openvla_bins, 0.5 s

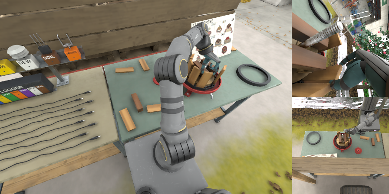R 339 -134 635, -3 79 61, 97 18 -18, 28, tips 12 12 104, 12 67 105, 5 38 53. Base. Camera 638, 0 -57 -82

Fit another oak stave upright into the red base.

128 128 128 128 128 128 103 127 116 129 127 139 129 128 128 128 128 128 128
